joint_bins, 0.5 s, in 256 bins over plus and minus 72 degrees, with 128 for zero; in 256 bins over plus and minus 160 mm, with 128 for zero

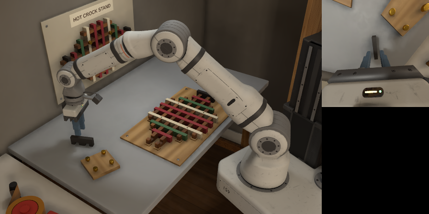R joints 51 44 77 0 59 -5, 463 -502 871, 0 -1 -100, 72 69 0, 27. Torso joints 416. Base. Camera 803 534 1671, -46 -69 -56, -83 56 -2

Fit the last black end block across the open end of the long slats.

128 132 131 128 122 128 62 128 128 128 128
